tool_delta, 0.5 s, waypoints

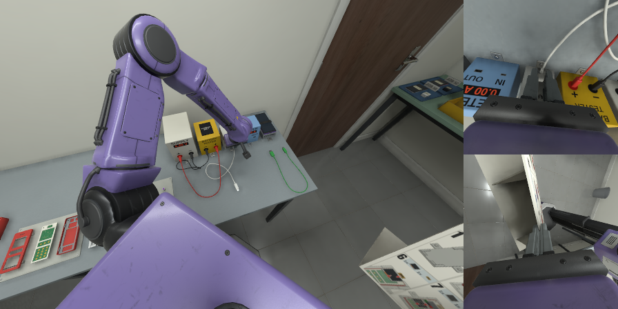R 676 370 -111, -39 87 -30, -68 -50 -53, 2. L 4 599 459, -12 93 36, -95 0 -31, 16. Base. Head 32 56. Camera 652, 0 83 56, 100 0 0

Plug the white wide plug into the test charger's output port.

R499501499499500500498 L493499503500499500484 B500500500
